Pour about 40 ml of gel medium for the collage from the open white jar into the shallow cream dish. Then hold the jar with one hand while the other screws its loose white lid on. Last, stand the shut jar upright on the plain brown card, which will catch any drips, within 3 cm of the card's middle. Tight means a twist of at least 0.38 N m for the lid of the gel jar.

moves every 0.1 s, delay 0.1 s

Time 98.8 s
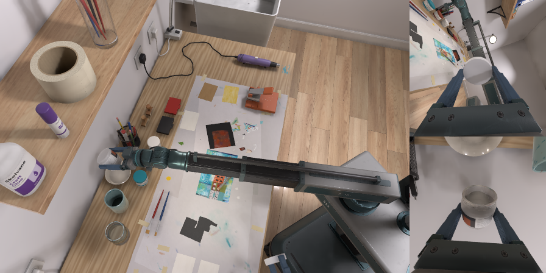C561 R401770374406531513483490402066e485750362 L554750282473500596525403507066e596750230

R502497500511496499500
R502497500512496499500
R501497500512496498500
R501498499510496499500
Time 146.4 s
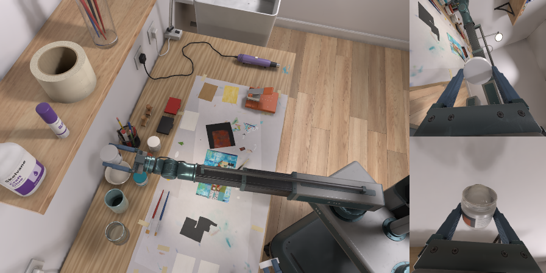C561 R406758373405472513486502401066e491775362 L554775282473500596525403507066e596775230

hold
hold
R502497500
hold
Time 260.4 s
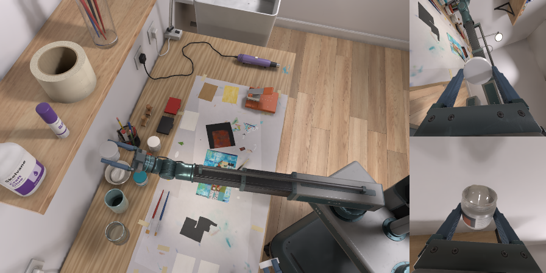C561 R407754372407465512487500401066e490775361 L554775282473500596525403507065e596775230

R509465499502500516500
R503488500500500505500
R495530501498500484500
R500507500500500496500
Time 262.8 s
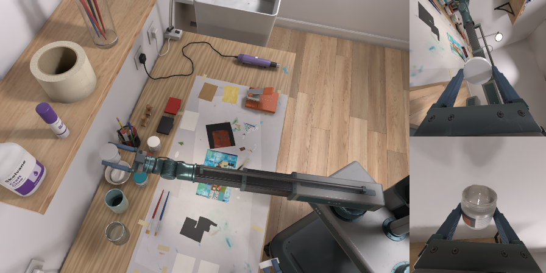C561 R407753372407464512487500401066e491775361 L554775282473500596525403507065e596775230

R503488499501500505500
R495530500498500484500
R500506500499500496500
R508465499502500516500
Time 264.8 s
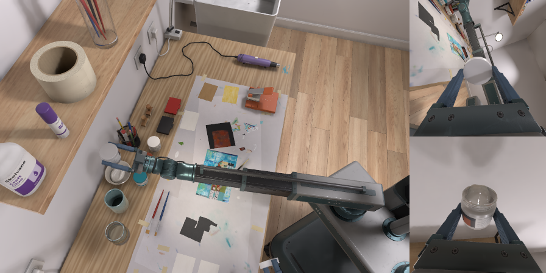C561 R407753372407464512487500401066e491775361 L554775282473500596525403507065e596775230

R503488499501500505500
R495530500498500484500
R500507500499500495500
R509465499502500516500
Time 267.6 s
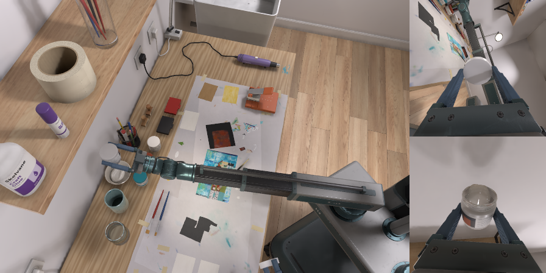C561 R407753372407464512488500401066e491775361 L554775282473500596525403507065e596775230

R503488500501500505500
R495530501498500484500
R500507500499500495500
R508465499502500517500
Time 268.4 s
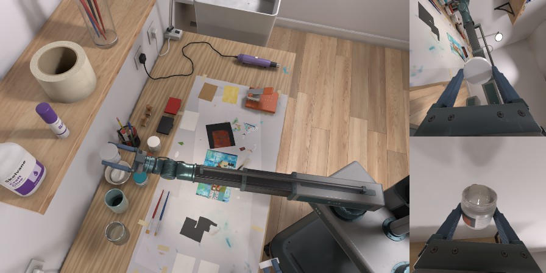C561 R406757372405471512488500401066e491775361 L554775282473500596525403507065e596775230

hold
hold
hold
hold
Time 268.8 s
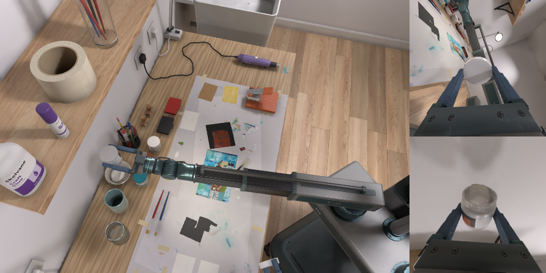C561 R406759372405473512488500401066e491775361 L554775282473500596525403507065e596775230

hold
R507466499502500515500
R512446498503500526500
R504484499501500506500
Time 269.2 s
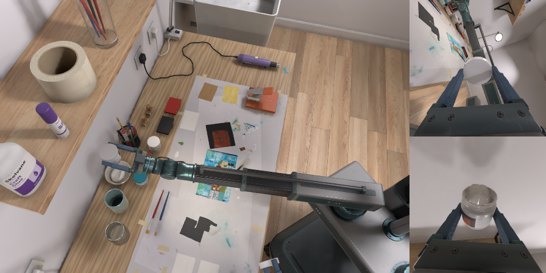C561 R408748372411456511487500401066e490775361 L554775282473500596525403507065e596775230

R494531500498500484500
R500507500499500495500
R509465499502500516500
R503488500501500505500
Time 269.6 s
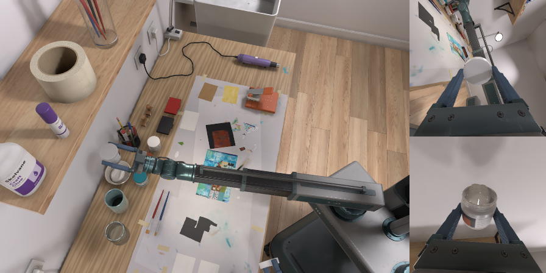C561 R408748372411457511488500401066e490775361 L554775282473500596525403507065e596775230

R494530501498500484500
R500506500499500496500
R509465498502500516500
R503488499501500504500
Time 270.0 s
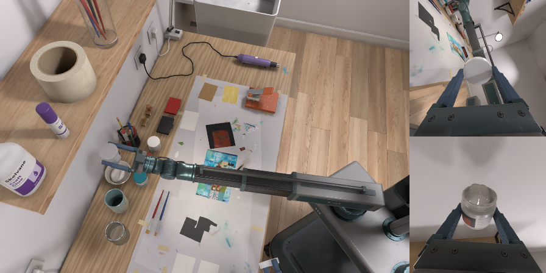C561 R408748372411456511487500401066e489775361 L554775282473500596525403507065e596775230

R495530501498500484500
R500506500499500496500
R508465499502500516500
R503488499501500504500
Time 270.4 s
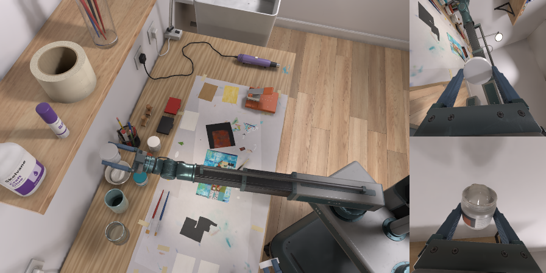C561 R408748372411456511488500401066e489775361 L554775282473500596525403507065e596775230

R495531501498500484500
R500507500500500496500
R508465499502500516500
R503488500501500505500
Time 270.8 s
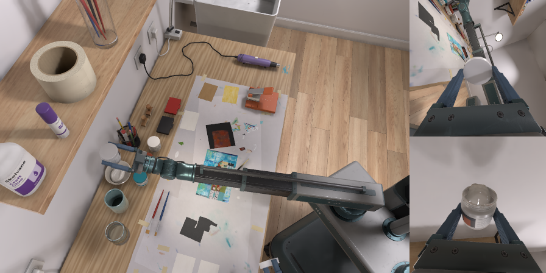C561 R408748372411457511488500401066e489775361 L554775282473500596525403507065e596775230

R495530500498500484500
R500506500499500496500
R509465498502500516500
R503488500501500505500
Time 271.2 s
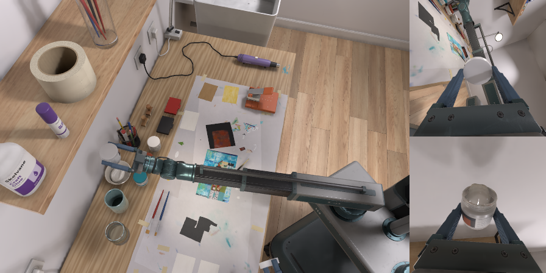C561 R408748372411456511488500401066e489775361 L554775282473500596525403507065e596775230

R495530501498500484500
R500507500499500495500
R509465498502500516500
R503488499501500505500
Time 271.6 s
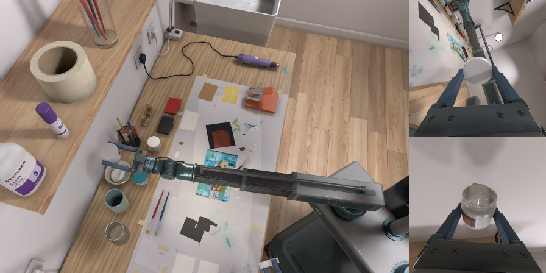C561 R408748372411456511488500401066e490775361 L554775282473500596525403507065e596775230

R495530501498500484500
R500507500499500496500
R508465499502500516500
R503488499501500505500
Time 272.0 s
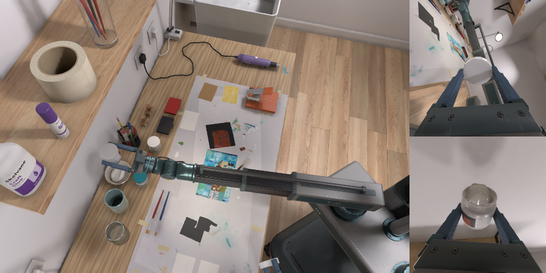C561 R408748372411457511488500401066e489775361 L554775282473500596525403507065e596775230

R495530501498500484500
R500506500499500496500
R508465499502500516500
R503488499501500504500
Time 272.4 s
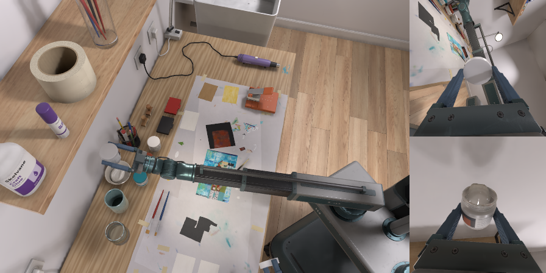C561 R408748372411456511488500401066e489775361 L554775282473500596525403507065e596775230

R495530500498500484500
R500506500499500496500
R509465499502500516500
R503488500501500504500
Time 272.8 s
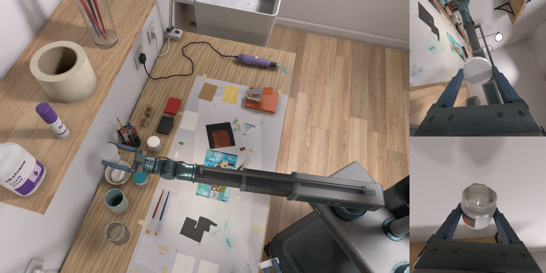C561 R408748372411456511488500401066e489775361 L554775282473500596525403507065e596775230

R495531501498500484500
R500507500499500496500
R509465498502500516500
R503488499501500505500
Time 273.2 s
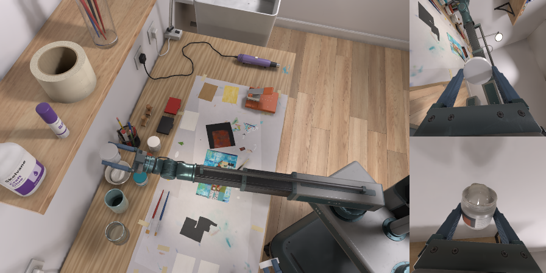C561 R408748372411457511488500401066e489775361 L554775282473500596525403507065e596775230

R495530501498500484500
R500506500500500496500
R508465499502500516500
R503488499501500505500
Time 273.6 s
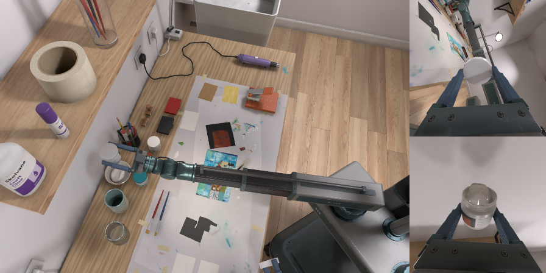C561 R408748372411456511488500401066e489775361 L554775282473500596525403507065e596775230

R495531500498500484500
R500507500499500495500
R508465499502500516500
R503488500501501505500
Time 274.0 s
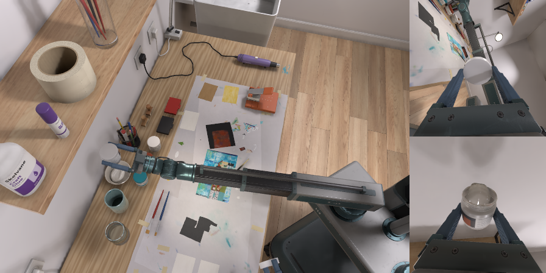C561 R408749372411457511488500401066e489775361 L554775282473500596525403507065e596775230

R495530501498500484500
R500506499499500496500
R509465499502500516500
R503488499501500505500
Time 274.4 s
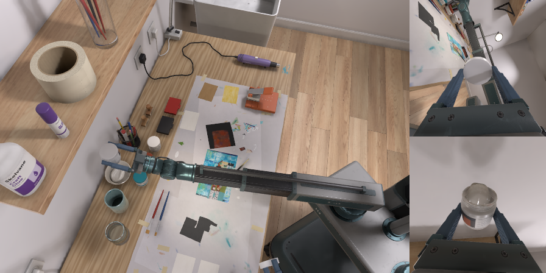C561 R408748372411456511487500401066e489775361 L554775282473500596525403507065e596775230

R495530501498500484500
R500507500499500496500
R509464499502500517500
R504485499501500506500
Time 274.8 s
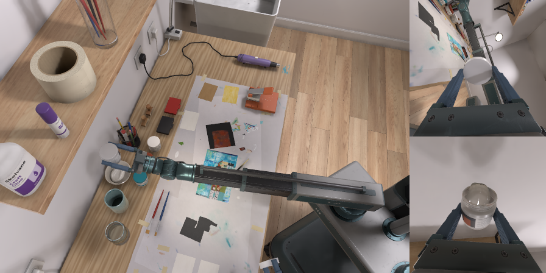C561 R408748372411456511487500401066e489775361 L554775282473500596525403507065e596775230

R495531501498500484500
R495537501498500481500
R498517500499500491500
hold
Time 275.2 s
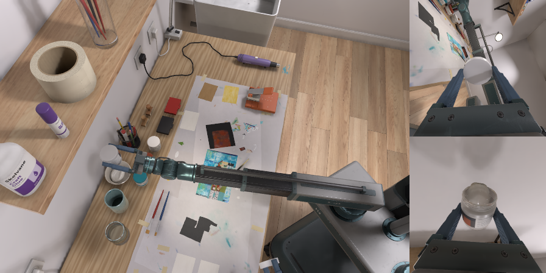C561 R406758372405472512487500401066e491775361 L554775282473500596525403507065e596775230

hold
R501497500500500500500
hold
hold
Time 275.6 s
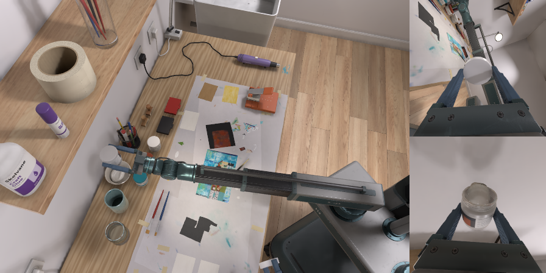C561 R406758372405472512487500401066e491775361 L554775282473500596525403507065e596775230

R508466499502500515500
R512446498503500525500
R504485499501500506500
R494531501498500484500
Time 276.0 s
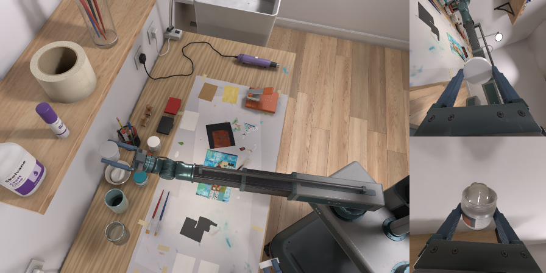C561 R408749372410457511487500401066e489775361 L554775282473500596525403507065e596775230

R500507500499500496500
R508465499502500516500
R503488499501500505500
R495530501498500484500
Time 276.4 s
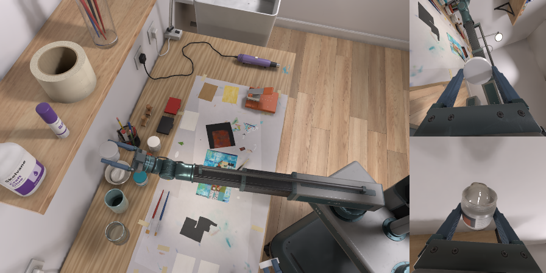C561 R408749372410457511487500401066e489775361 L554775282473500596525403507065e596775230

R500507500500500496500
R509465499502500516500
R503488499501500505500
R495530500498500484500
